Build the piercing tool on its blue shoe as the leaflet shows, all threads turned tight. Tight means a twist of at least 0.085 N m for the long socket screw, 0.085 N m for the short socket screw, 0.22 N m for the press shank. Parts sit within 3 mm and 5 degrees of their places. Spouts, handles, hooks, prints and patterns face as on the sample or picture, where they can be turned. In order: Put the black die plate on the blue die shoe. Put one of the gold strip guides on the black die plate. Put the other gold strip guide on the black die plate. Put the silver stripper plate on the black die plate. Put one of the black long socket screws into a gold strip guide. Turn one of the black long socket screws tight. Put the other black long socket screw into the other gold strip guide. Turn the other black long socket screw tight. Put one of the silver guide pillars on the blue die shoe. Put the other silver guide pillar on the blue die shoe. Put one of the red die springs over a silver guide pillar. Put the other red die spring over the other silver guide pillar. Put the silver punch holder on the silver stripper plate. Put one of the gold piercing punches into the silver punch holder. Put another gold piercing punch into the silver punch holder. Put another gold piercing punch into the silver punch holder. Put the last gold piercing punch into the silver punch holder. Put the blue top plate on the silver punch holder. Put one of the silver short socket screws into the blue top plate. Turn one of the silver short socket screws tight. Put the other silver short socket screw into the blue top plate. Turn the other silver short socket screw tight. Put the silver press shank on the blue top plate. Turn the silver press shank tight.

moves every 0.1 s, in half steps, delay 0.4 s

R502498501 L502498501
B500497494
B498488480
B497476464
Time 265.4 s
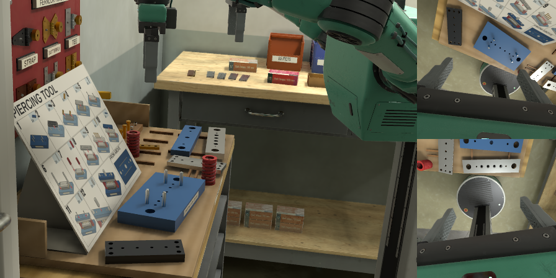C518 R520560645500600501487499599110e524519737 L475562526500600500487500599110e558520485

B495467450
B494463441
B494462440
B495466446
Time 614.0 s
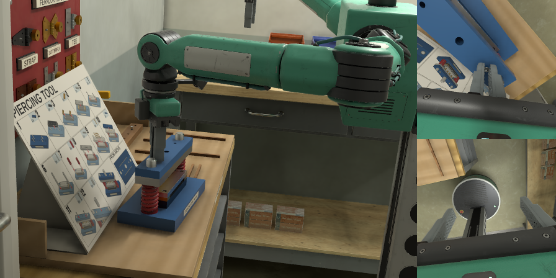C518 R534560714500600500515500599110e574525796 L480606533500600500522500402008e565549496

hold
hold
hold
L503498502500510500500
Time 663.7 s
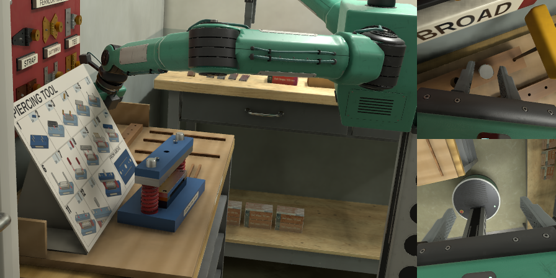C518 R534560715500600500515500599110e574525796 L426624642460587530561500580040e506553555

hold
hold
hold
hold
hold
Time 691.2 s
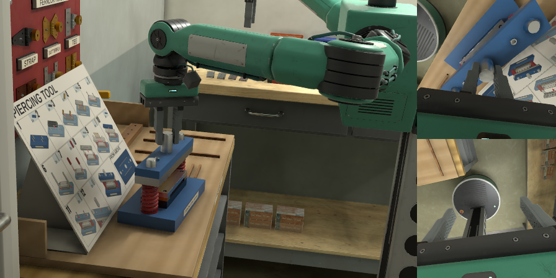C518 R534560714500600500515500599110e574525796 L484602548500600500401500483024e562548497

L503498502501604498500
L503498502501602498500
L503498502500602500500e496496502
L503498502500598500500
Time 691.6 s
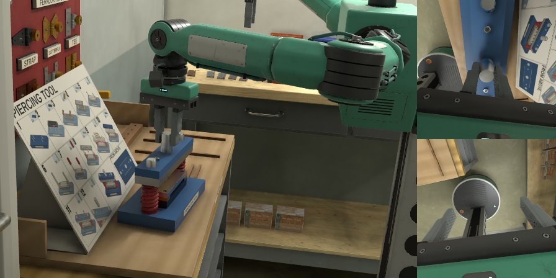C518 R534560714500600500515500599110e574525796 L484602548500600500419500558024e562548497

L503498502500582500500
L503498502500560500510
L503498502500528500505
L503496502500498500500
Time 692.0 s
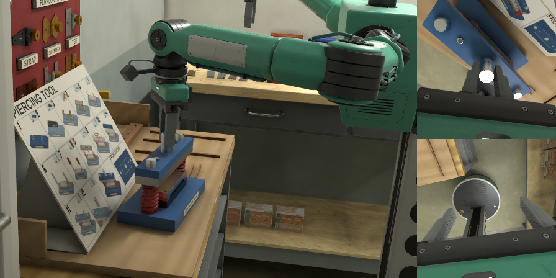C518 R534560714500600500515500599110e574525796 L484602548500600500482500598024e562548497

L502496501500482500500
L502498501500472500500
L502498501500456500500
L503498499500440500500e495492504
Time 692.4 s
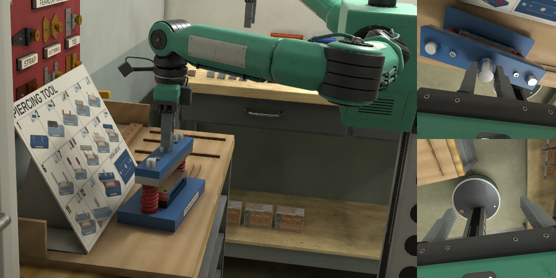C518 R534560714500600500515500599110e574525796 L484602548500600500506500600029e562549497

L503498499500422500500
L502496501500408500500
L502498501500402500500
L502498501500400500500
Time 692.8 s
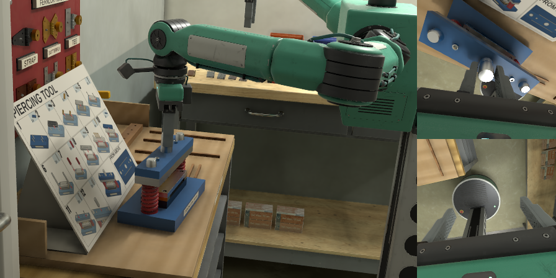C518 R534560714500600500515500599110e574525796 L484602548501600500474500596029e562548497

L503496502500400500500e496496502
L503496502500400500500
L502498501500400500500
L503498499500398500500e495492504
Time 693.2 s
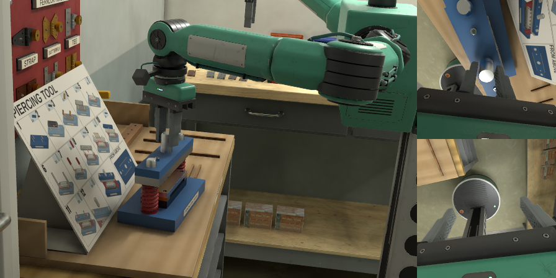C518 R534560714500600500515500599110e574525796 L484602548501600500416500554029e562549497

L503498499498398499500
L502496501500400500500
L503498502500400500500
L503498502500400500500
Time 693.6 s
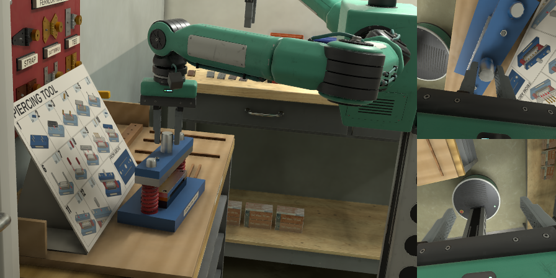C518 R534560714500600500515500599110e574525796 L484602548501600501402501480029e562548497

L502498501498400499500e496494502
L502496501498400499500
L502496501499398502500
L503498502499398502500
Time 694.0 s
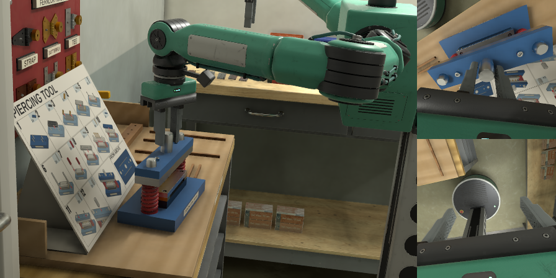C518 R534560714500600500515500599110e574525796 L484602548501600501443501418029e562548497

L503498502500400500500e495490504
L502498501500400500500
L502496501500400500500
L503498499498400499500
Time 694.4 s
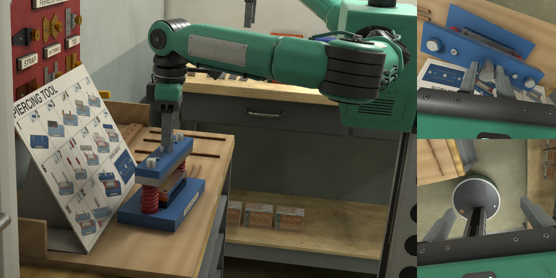C518 R534560714500600500515500599110e574525796 L484602548500600501517501401029e562548497

L503498499498400499500
L502496501500398500500
L503496502500400500500e496494502
L503498502500404500500
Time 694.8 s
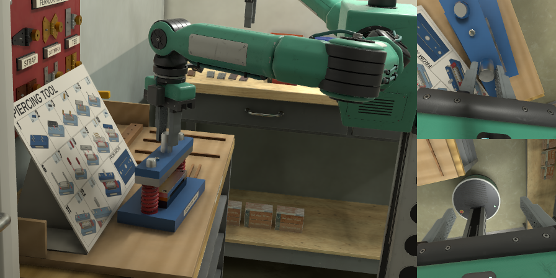C518 R534560714500600500515500599110e574525796 L484602548500600500581500441029e562547497

L502498501500420500500
L502498501500440500500
L502498501500466500500
hold
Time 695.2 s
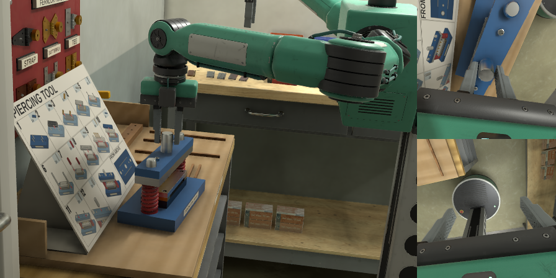C518 R534560714500600500515500599110e574525796 L484602548500600500599500513029e562547497

hold
L504496501500510500492
L503496499500522500500
L503498502500540500500e495490504
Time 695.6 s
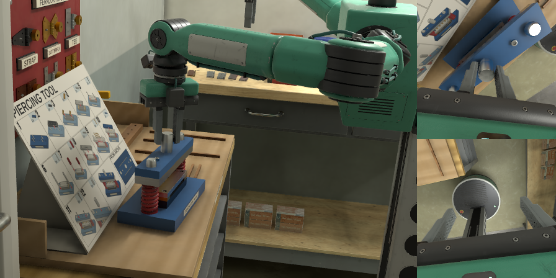C518 R534560714500600500515500599110e574525796 L484602548500600500591500541029e562547497

L503498502500560500500
L503498502500580500500
L503498502500594500500
L503498502502600501500
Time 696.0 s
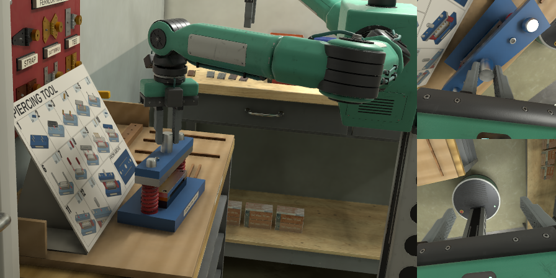C518 R534560714500600500515500599110e574525796 L484602548500600500597500525024e562547497

L503498502502602501500e500498500
L503498502500602500500
L503498502500602500500
L503498502502602501500
